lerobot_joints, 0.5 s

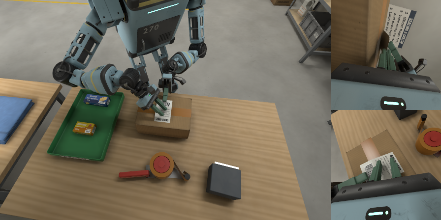R joints 60 58 -44 122 52 -58 -160, 523 -221 905, 58 39 -71, 56 -83 0, 24. L joints 48 2 -67 101 -35 -41 -37, 466 -177 895, 78 -62 -11, 8 -8 99, 0. Torso joints 423. Base. Camera 865 -400 1520, -47 26 -84, 51 86 -1
{"right_j1.pos": 60.5, "right_j2.pos": 58.0, "right_j3.pos": -44.4, "right_j4.pos": 122.4, "right_j5.pos": 51.6, "right_j6.pos": -57.6, "right_j7.pos": -159.8, "right_grip.pos": 22, "left_j1.pos": 47.8, "left_j2.pos": 1.7, "left_j3.pos": -66.7, "left_j4.pos": 100.7, "left_j5.pos": -34.6, "left_j6.pos": -40.7, "left_j7.pos": -36.5, "left_grip.pos": 0, "t1.pos": 423.1, "forward.pos": 0.0, "left.pos": 0.0, "turn_left.pos": 0.0}

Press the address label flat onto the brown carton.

{"right_j1.pos": 57.6, "right_j2.pos": 57.1, "right_j3.pos": -46.0, "right_j4.pos": 120.4, "right_j5.pos": 48.4, "right_j6.pos": -53.9, "right_j7.pos": -160.4, "right_grip.pos": 22, "left_j1.pos": 46.7, "left_j2.pos": 1.6, "left_j3.pos": -66.5, "left_j4.pos": 99.0, "left_j5.pos": -36.6, "left_j6.pos": -38.8, "left_j7.pos": -35.2, "left_grip.pos": 0, "t1.pos": 423.1, "forward.pos": 0.2, "left.pos": 0.1, "turn_left.pos": 0.0}
